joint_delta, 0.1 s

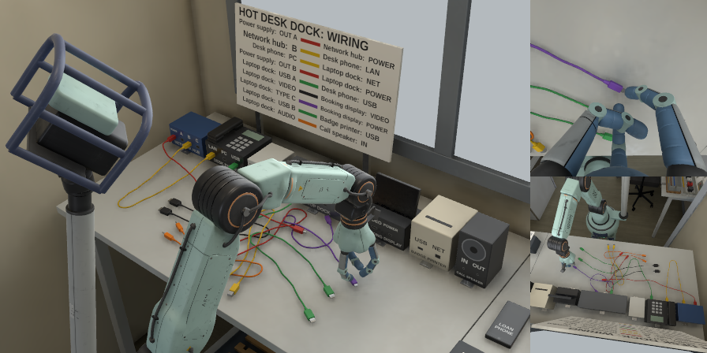R joints 10 11 94 1 62 108, 488 -86 42, -1 -2 -100, -47 -88 2, 28, tips 0 29 102, 17 10 146, -16 10 146. Torso joints 41. Base. Camera -501 -759 1179, 59 56 -58, 65 -76 -7

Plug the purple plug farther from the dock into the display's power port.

R496504500499496503501t500500499i500500500m500500500 B500500500
